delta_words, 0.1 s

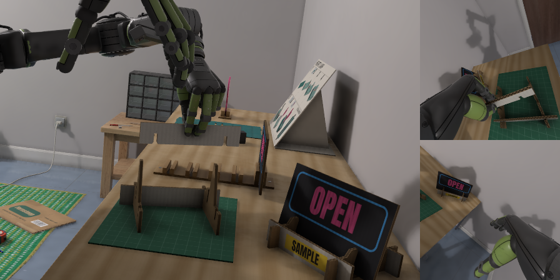R -84 67 584, 0 100 0, 100 0 6, 96, tips 15 -12 123, 21 106 124, 4 106 125, -13 107 122, -28 104 102. L -11 221 1043, 3 100 -3, -49 4 87, 1, tips 14 -36 124, 24 -50 125, 6 -54 125, -10 -42 56, -22 -42 51. Base. Camera 392, 3 22 97, 99 -11 0

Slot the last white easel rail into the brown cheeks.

R right 0 tipaway 0 L left 2 up 6 near 45 cw 9 close 1t504484494i498505498m499505498r500500500l501500500
